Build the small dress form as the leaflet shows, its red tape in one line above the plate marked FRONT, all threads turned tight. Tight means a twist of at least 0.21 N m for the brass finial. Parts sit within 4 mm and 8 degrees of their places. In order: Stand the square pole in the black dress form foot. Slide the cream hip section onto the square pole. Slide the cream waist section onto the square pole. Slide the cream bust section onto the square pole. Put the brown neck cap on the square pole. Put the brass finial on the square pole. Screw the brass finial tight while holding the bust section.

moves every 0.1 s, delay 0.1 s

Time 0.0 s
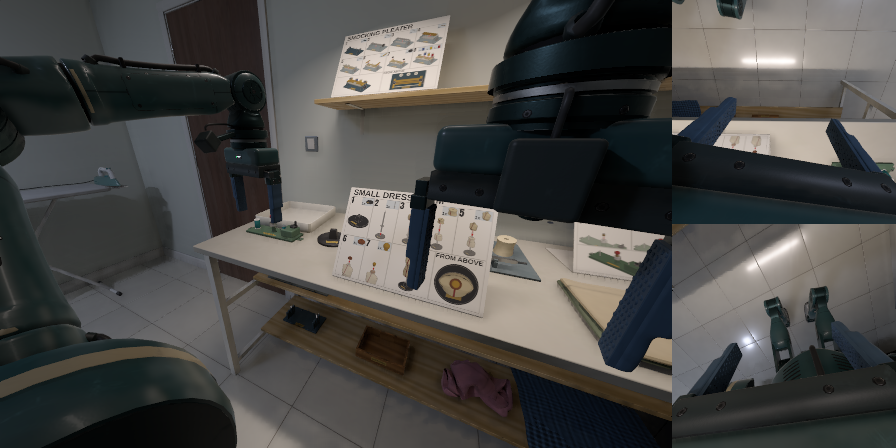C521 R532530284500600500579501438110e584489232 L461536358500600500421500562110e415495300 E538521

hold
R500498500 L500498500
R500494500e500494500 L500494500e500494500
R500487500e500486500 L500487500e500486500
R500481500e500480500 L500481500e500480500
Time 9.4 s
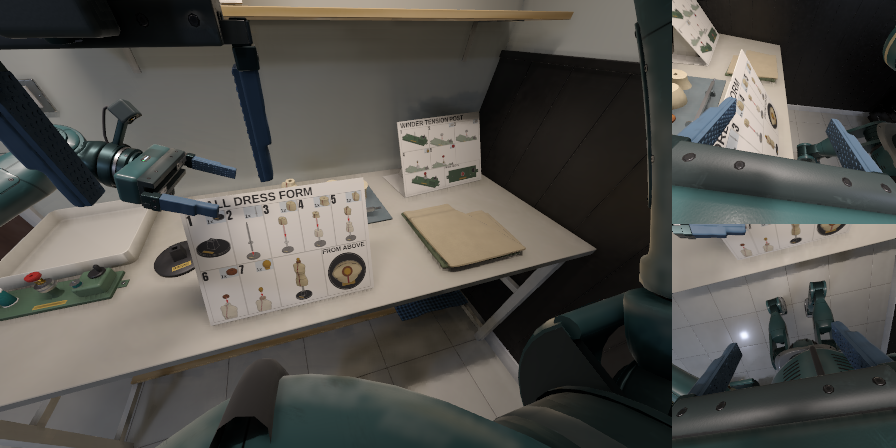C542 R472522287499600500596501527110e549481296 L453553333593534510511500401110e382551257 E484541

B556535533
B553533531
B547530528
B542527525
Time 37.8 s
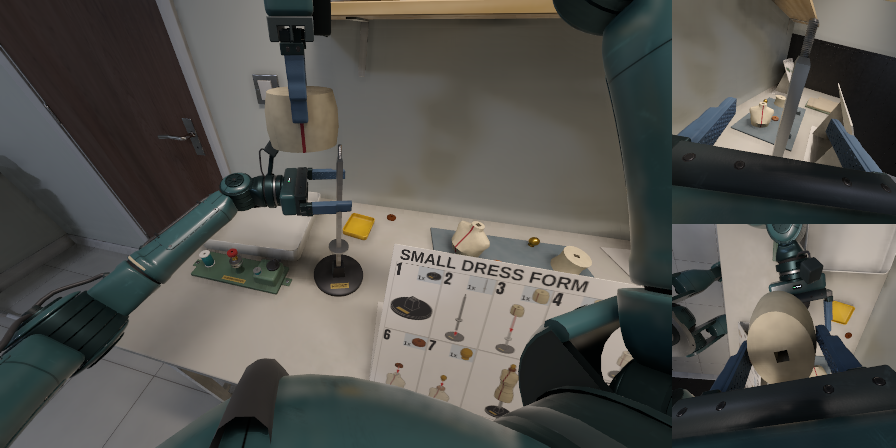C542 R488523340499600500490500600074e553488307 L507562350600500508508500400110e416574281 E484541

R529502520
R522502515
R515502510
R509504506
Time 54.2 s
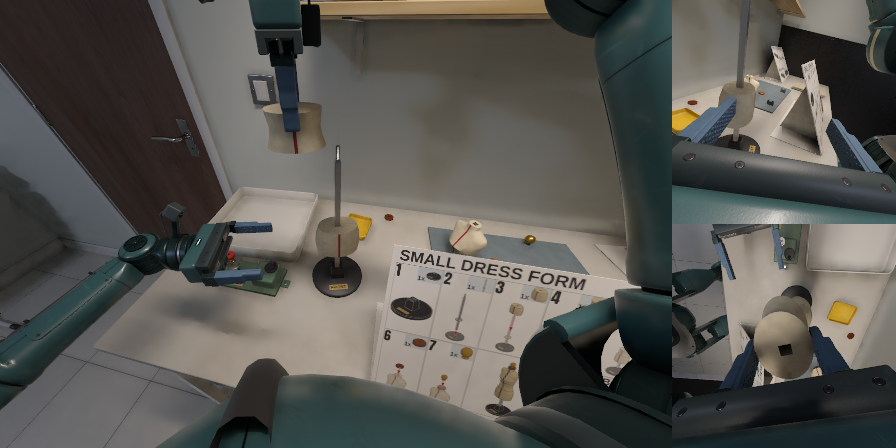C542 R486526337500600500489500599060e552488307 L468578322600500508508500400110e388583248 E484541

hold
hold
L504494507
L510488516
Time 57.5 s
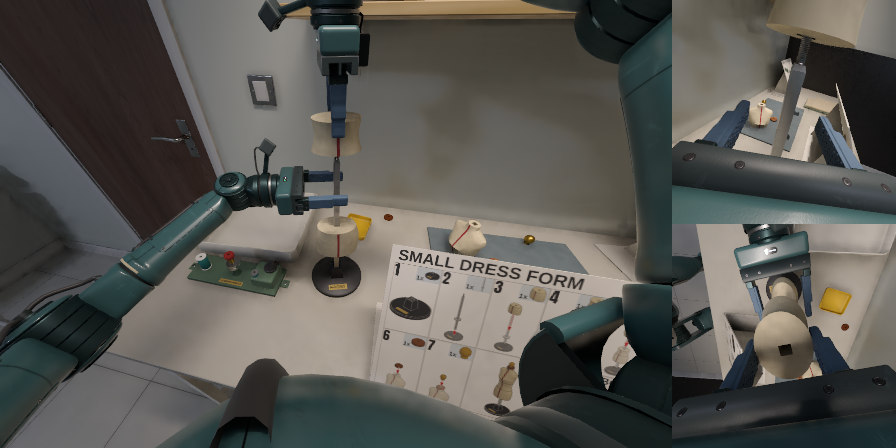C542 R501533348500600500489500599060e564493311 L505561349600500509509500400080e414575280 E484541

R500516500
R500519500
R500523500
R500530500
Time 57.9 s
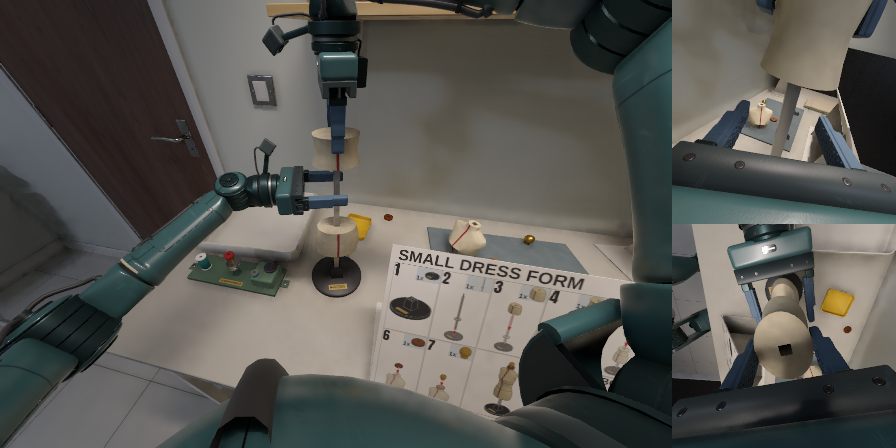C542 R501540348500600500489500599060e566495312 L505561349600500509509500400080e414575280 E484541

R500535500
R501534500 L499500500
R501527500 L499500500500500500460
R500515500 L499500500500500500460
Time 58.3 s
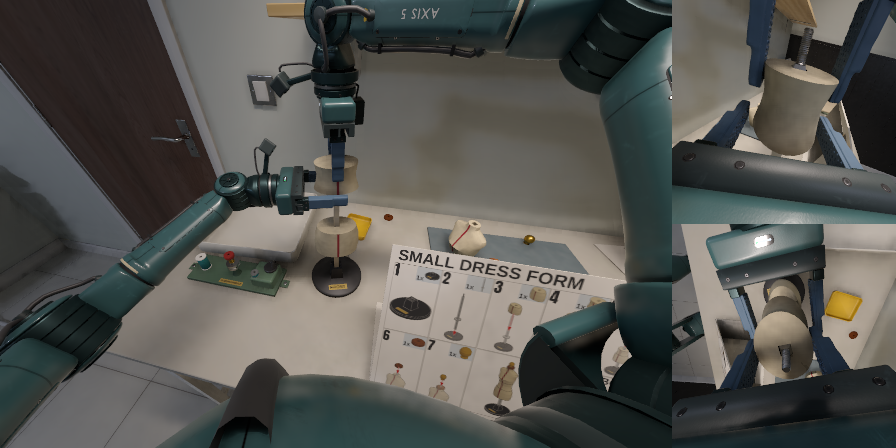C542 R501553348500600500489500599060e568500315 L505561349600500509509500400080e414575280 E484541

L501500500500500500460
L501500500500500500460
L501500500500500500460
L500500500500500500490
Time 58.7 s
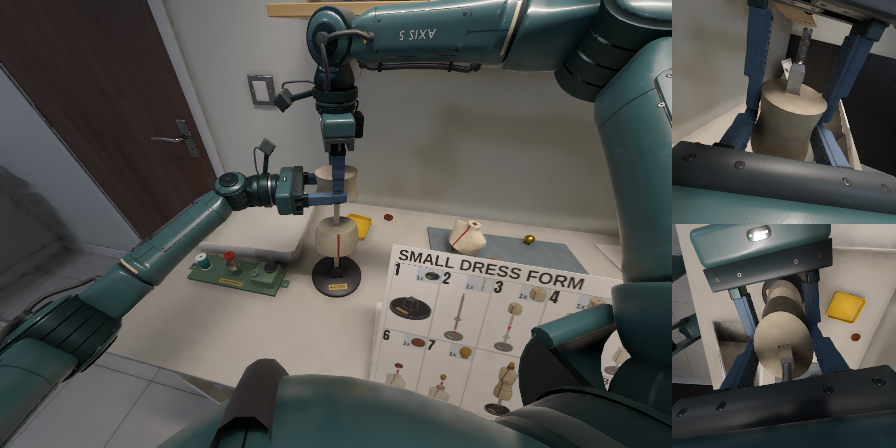C542 R501557348501600500490500599060e568501316 L505561349600500509509500400060e414575280 E484541

L500500500500500500490
L500500500500500500490
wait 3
R500500499500500500520
hold
hold
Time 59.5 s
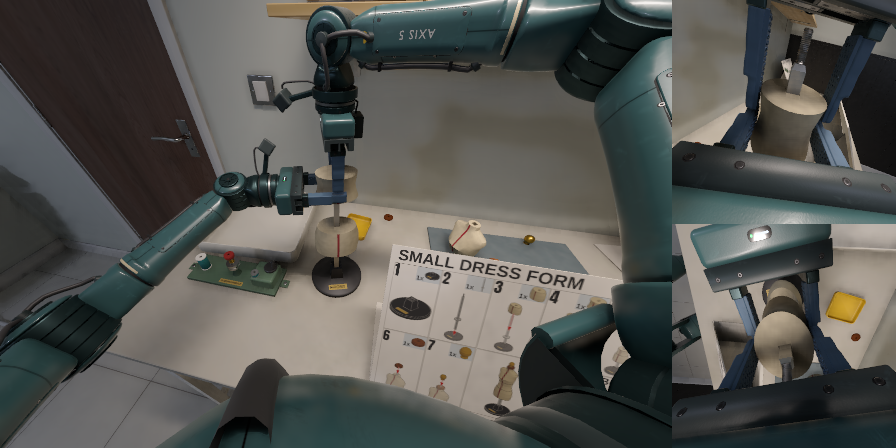C542 R501557348501600500490500599066e568501316 L505561349600500509509500400059e414575280 E484541

hold
hold
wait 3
R500489500 L500510500
R500476500 L500520500
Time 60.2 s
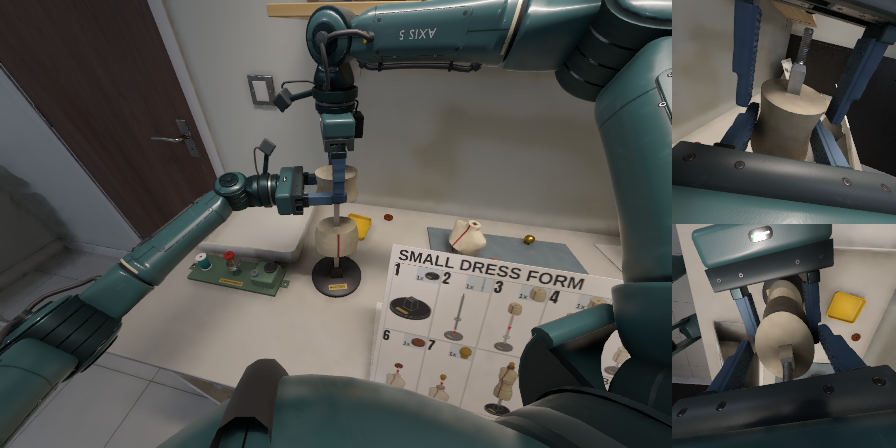C542 R501557348501600500490500599080e568501316 L505561349600500509509500400059e414575280 E484541

R502464500500498500500 L500529499
R506462499500496500500 L500532499
R517471497500492500500 L500533500
R529486494500487500500e525496491 L501529500
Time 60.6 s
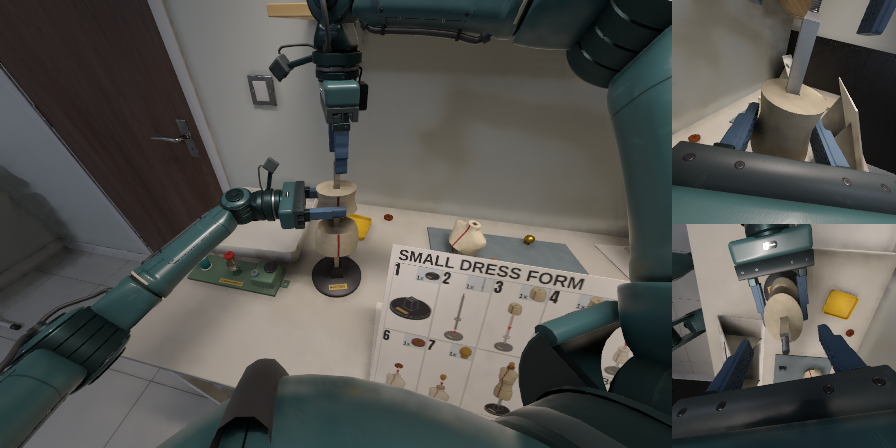C542 R503544348500600500487500599080e568497313 L505571349600500509509500400059e416580277 E484541

R542504492500481500500 L501522500500500501500
R550518491499477500500 L501515500
R554525492499475500500 L500508500
R555527495500475500475 L500503500500500500540
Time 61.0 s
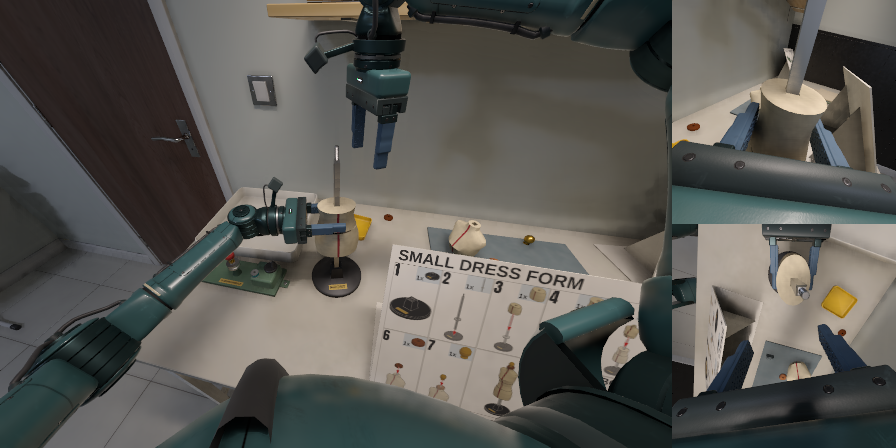C542 R518544345500600500462500593080e583500310 L505581349600500509509500400059e418584276 E484541

R555527499500475499500 L500502500500500500540
R554528503499474499500 L500501500500500500540
R554528506499474499500 L500500500500500500540
R554528509500474500500e532525479
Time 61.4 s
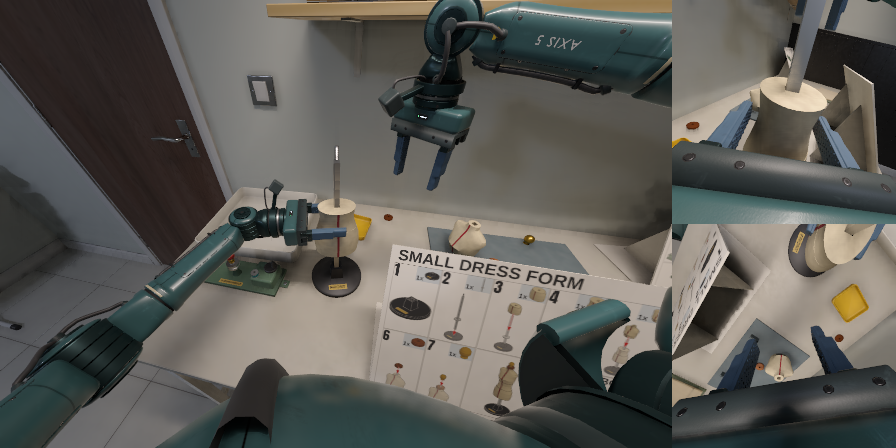C542 R541556344500600500431500573059e603512304 L505582349600500509509500400079e419584276 E484541

R553528512500474500500
R552528515500474500500 L498499500
R552529518500474499500 L489499499
R551528520500474499500 L478500498e485497495
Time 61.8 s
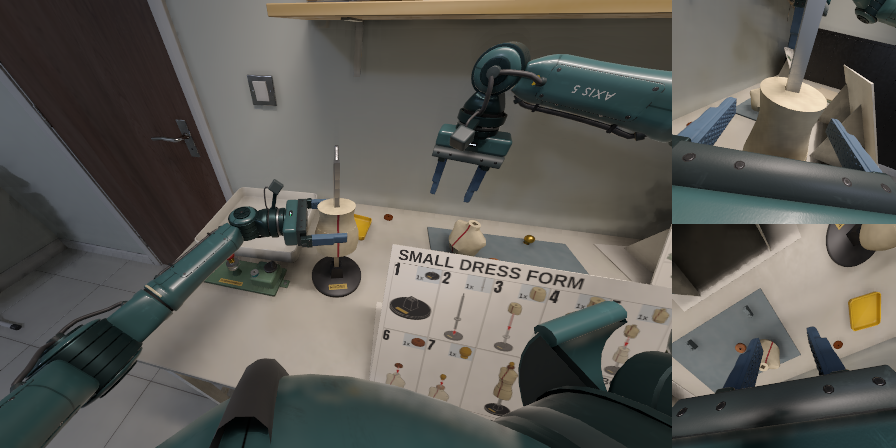C542 R564568349499600500409500542055e615523296 L505582349600500509509500400110e418584276 E484541

R549527524500474500500 L468500498
R547527527501474500500 L463498497
R546527531501474499500 L468490498
R544526532501475499500 L477481498
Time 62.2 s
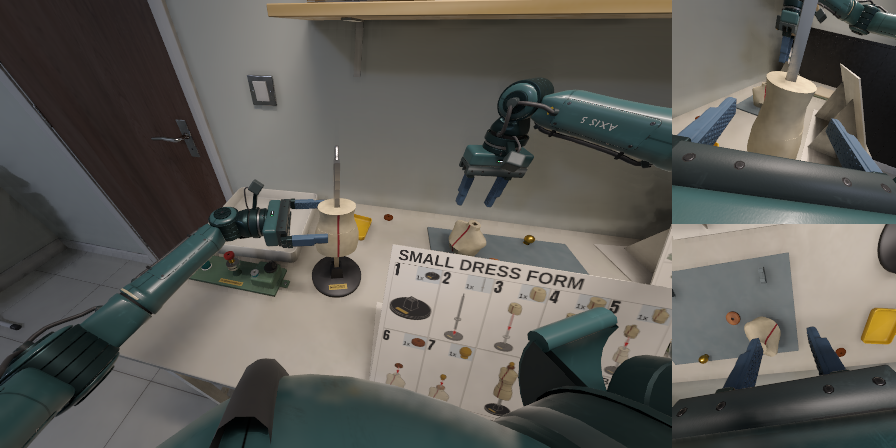C542 R585580358499600499400499506055e619529292 L493581348600500509509500400110e411583273 E484541

R538526530500478500500e490501514 L488469499
R530527525500481500500e489502515 L495462500
R517524517501488500500e492503510 L500457500
R507521508e496504506 L500457500
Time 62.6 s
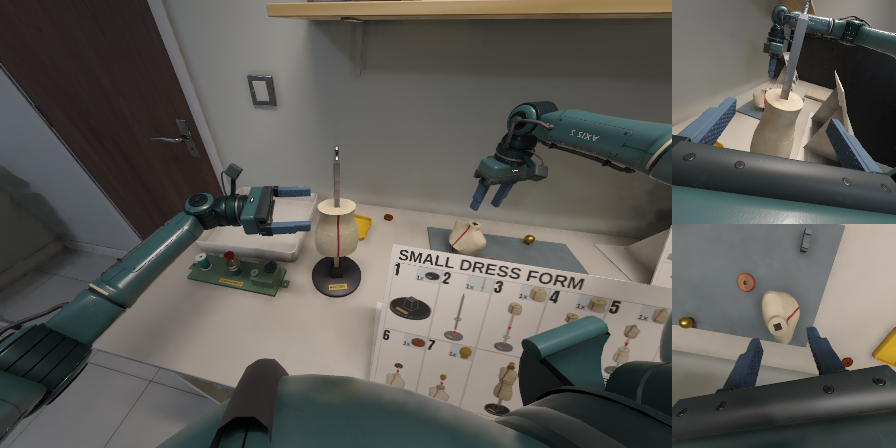C542 R601591370500600499403499475055e615531297 L486570347600500509509500400110e405579272 E484541

R501512503 L500457500
L500459500
L500467500
L500476501
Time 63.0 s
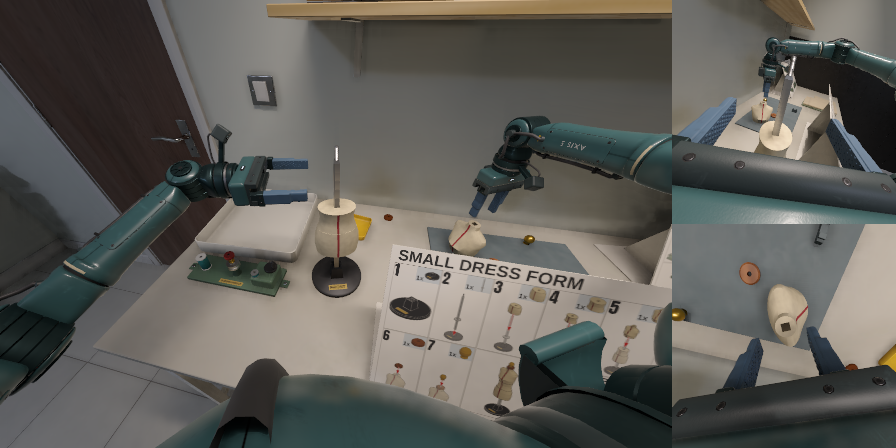C542 R603597372500600500404499471055e614532299 L486552347600500509509500400110e403571275 E484541

L500487501
L500495500
hold
hold
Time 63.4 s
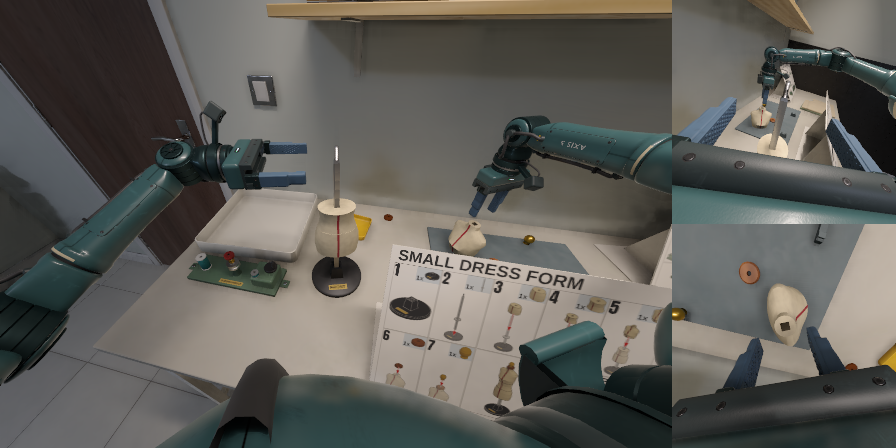C542 R603597372500600500404500471055e614532299 L486546347600501509509500400110e403568277 E484541

R499509500
R498519500500500499500
R498526499
R498527500
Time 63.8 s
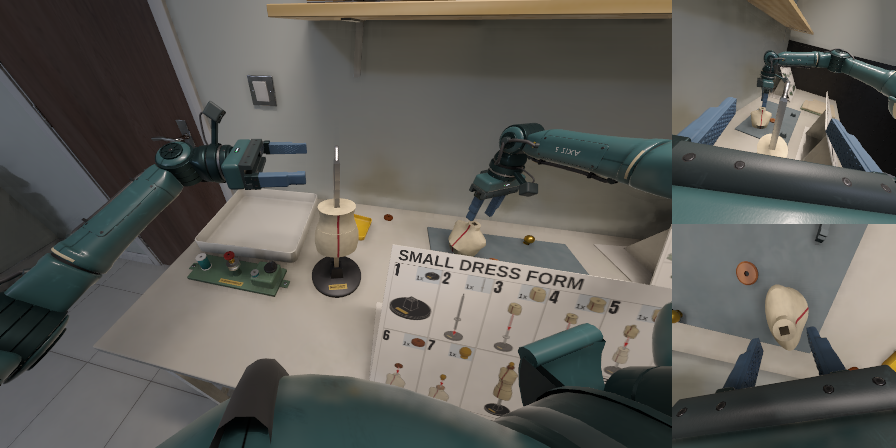C542 R603600372500600500404500471055e614533300 L486546347600500509509501400110e403568277 E484541

R499522500
R500515500500500500460
R500507500500500500460
R500503500500500500460
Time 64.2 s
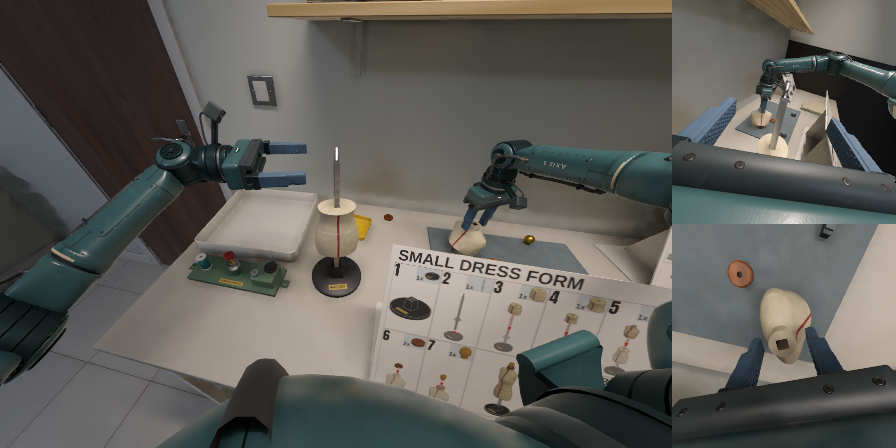C542 R602610372501600500404500471047e613535301 L486546347600500509509501400110e403568277 E484541

R500501500501500500460
R500501500500500500466
hold
hold
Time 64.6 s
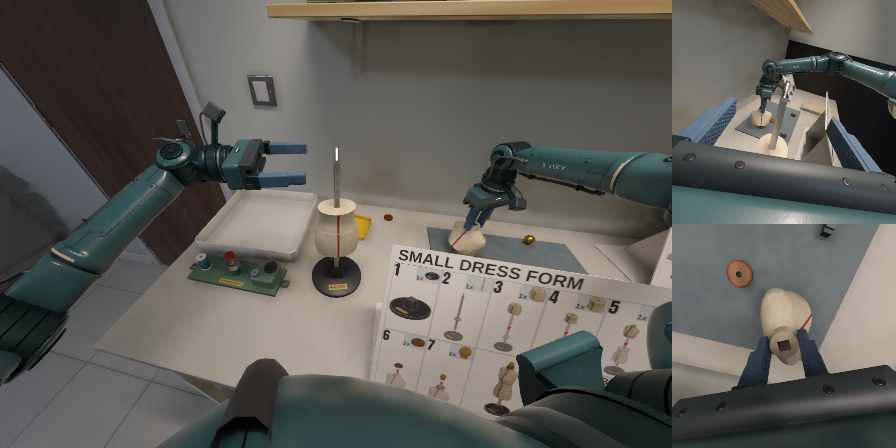C542 R602610372501600500404501471033e613536301 L486546347600500509509501400110e403568277 E484541

hold
hold
R501490500500499500500
R502477499500497500500
R505463497501490500500
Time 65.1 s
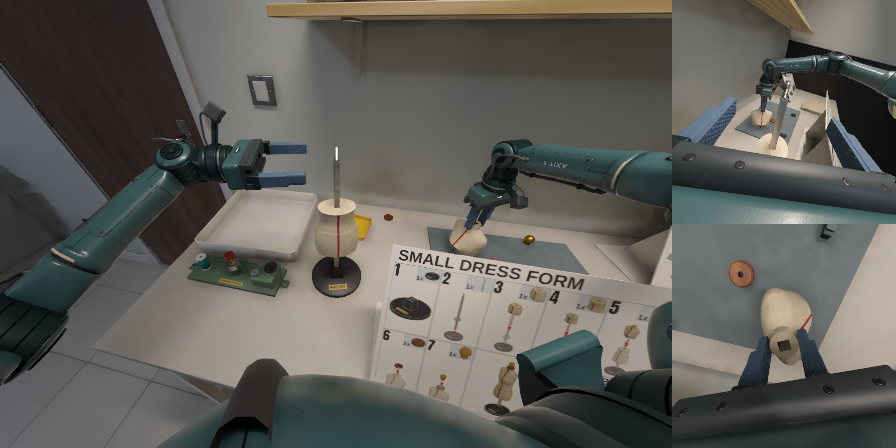C542 R602608372501600500405501470032e613535301 L486546347600500509509500400110e403568276 E484541

R509456494500481500500
R512453491500473500500
R510454488500470500500
R501459483500471500500 L500500500500499500500
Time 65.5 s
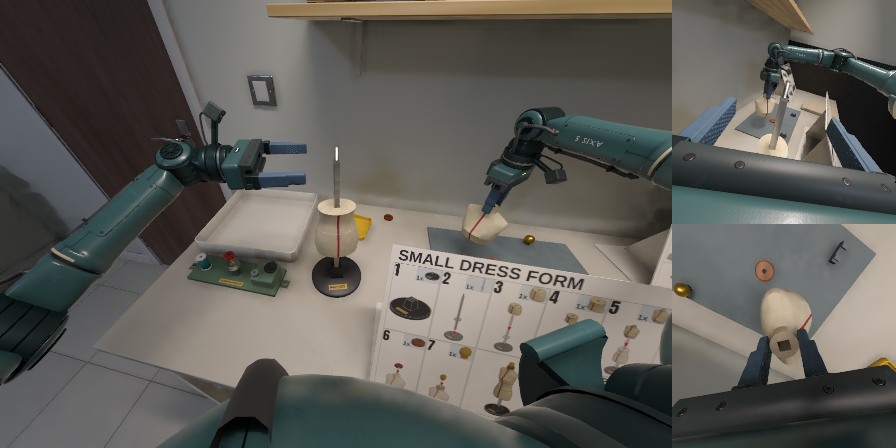C542 R606590369500600501418501443032e617532296 L486546347600500509509501400110e403568277 E484541

R489464479500475499500
R474470474500478499500e509496484
R463475470499481500500
R455478467499484500500
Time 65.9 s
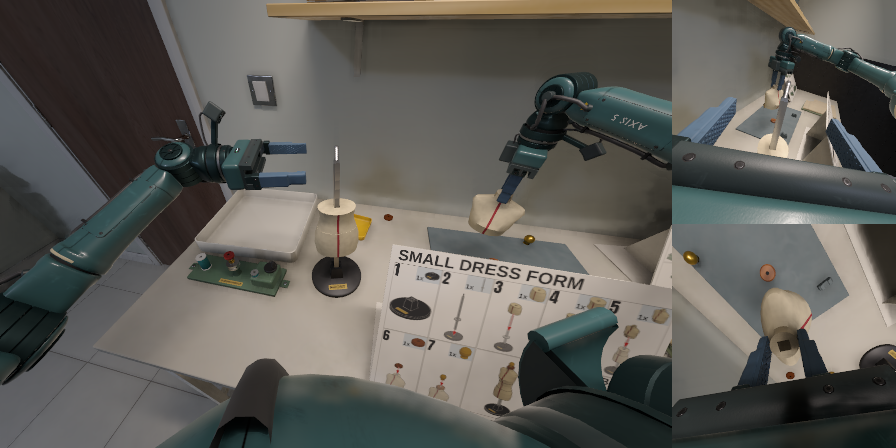C542 R599575360501600502443502418032e621531289 L486546347600500510510501400110e403568276 E484541

R452479468499486500500
R452476472499486500500
R452472476499487501500
R452468481499488501500
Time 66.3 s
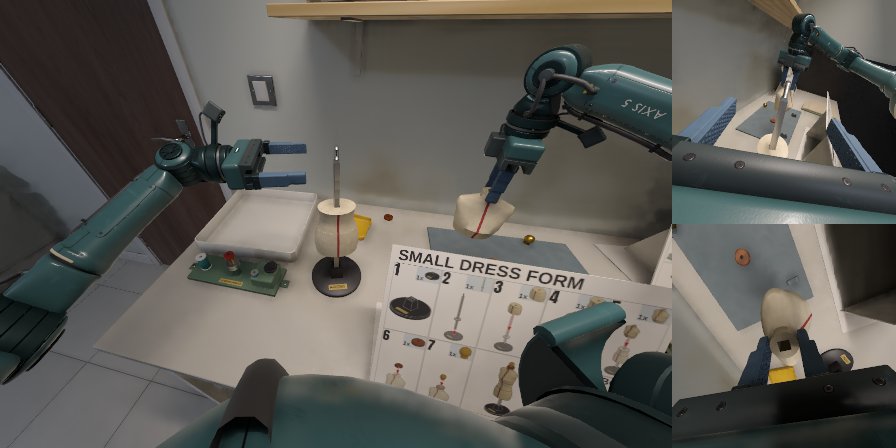C542 R583567349501600501460502408032e622529287 L486545347600500510510501400110e402568276 E484541

R452465485499488500500e483473517
R452461490500489500500
R453459492500490500500
R454458494500490500500
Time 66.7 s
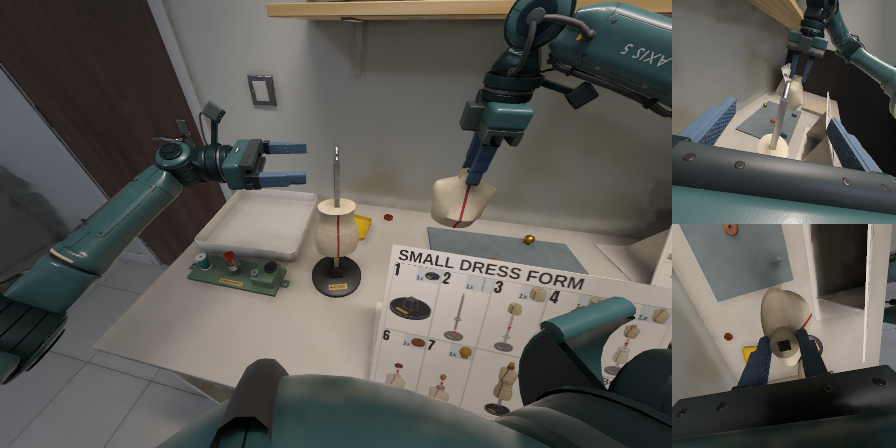C542 R563552342501600501476501403032e615520294 L486546347600500510510501400110e403568276 E484541

R454458494500489500500
R454458493500489500500e465465513
R454459492500490501500e464461507 Le498497500
R454460489500491501500e463458500
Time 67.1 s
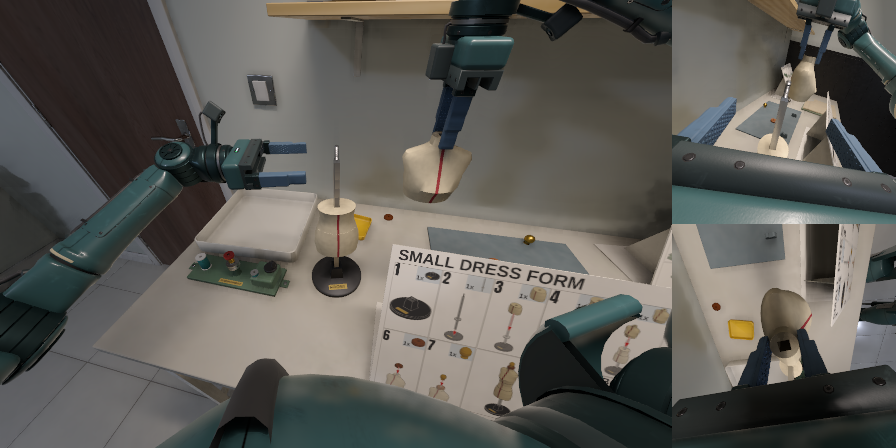C542 R541532339501600501494501400032e602506301 L486545347600500510510500400110e403568276 E484541

R454462485500491500500e462462498
R456466483500492500500e462470498
R460470483500492500500
R470478487500494500500
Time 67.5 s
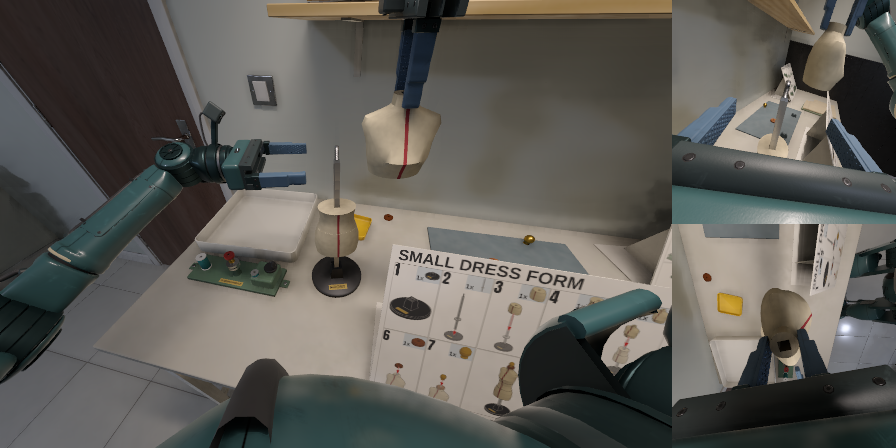C542 R523517333501600501506501400032e586491301 L486546347600500510510500400110e402567276 E484541

R480485491500496500500
R490493496
R496497498
hold
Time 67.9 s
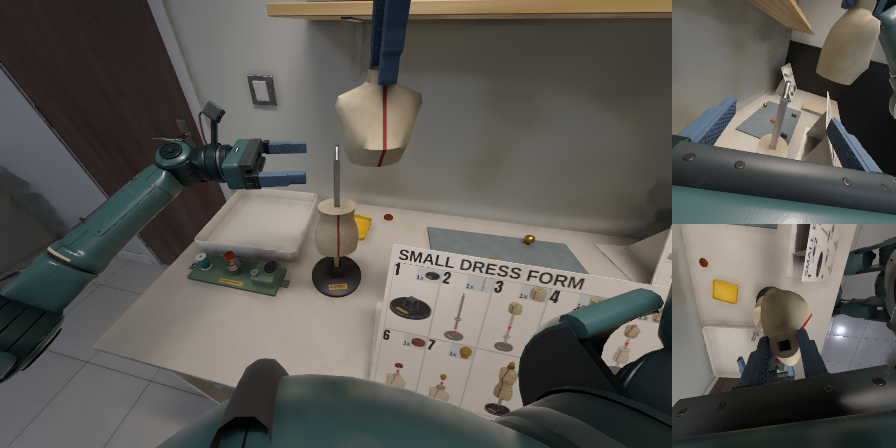C542 R515511329501600501511501401032e577486301 L486545347600500510510501400110e402567276 E484541

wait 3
R501500501
hold
R501500500
hold
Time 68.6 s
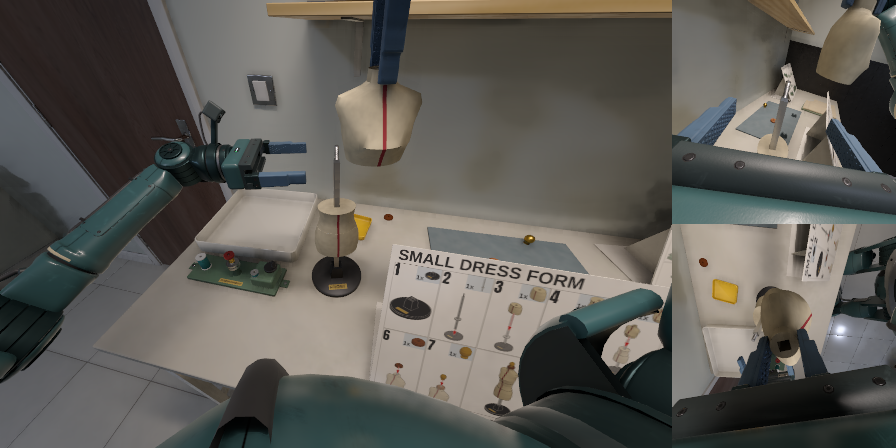C542 R515511329501600501511501401032e577486301 L486545347600500510510501400110e402567276 E484541

hold
hold
R493500510e491495499
R486500520e480492500
R479501528e471495505
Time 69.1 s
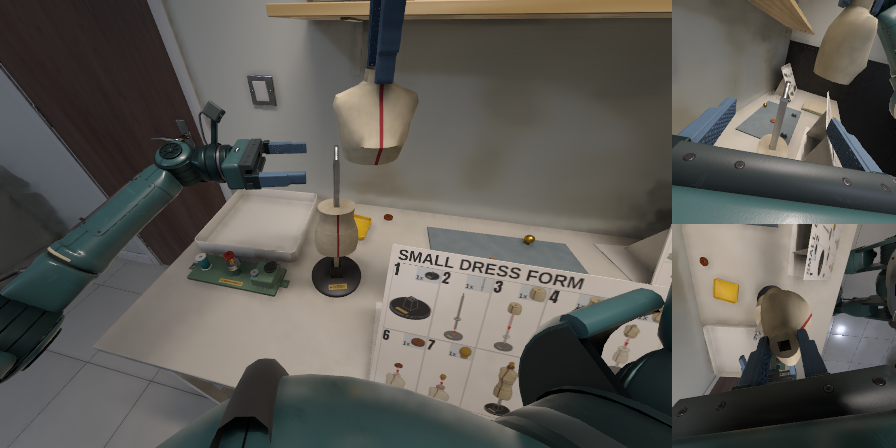C542 R514512332500600501511501401032e576486301 L486545347600500510510501400110e402567276 E484541

R477501532
R479501530501501500500
R482501524
R488502516
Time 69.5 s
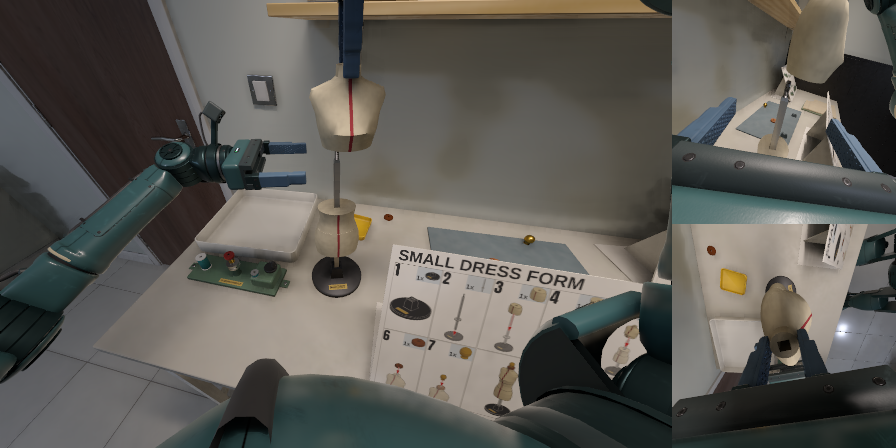C542 R505512344501600501510501401032e563485304 L486546347600500510510500400110e402567276 E484541

R492503511
R496506506
R499508502
R500509500
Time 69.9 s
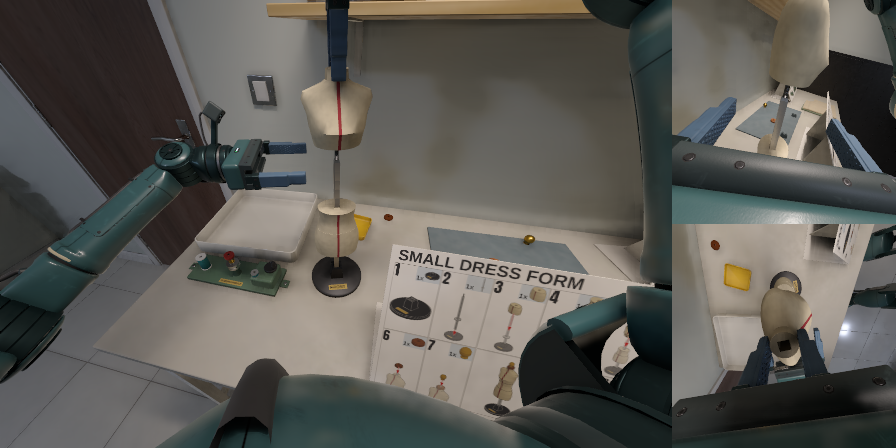C542 R502514348501600501510501401032e557487306 L486546347600500510510500400110e402567276 E484541

R500510500
R500513500
R500515499
R500516500
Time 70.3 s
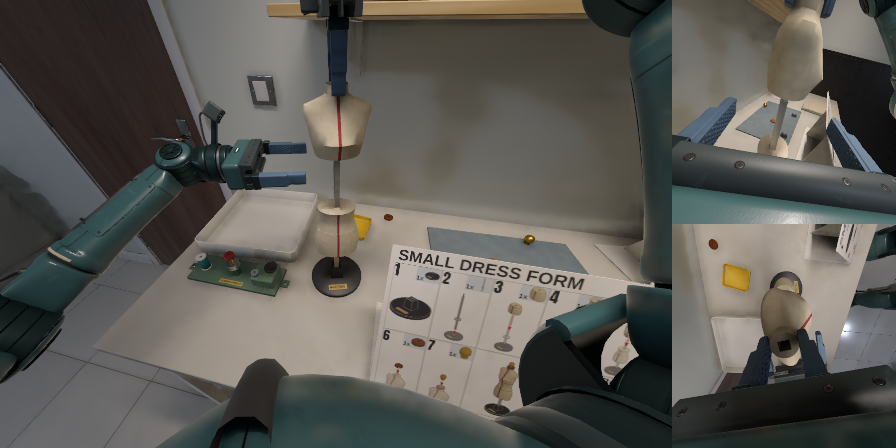C542 R502519348501600502510502401032e559488307 L486546347600500510510501400110e402567276 E484541

R500517500
R500523500e508504503
R501530500e510506504
R501536500e511509505
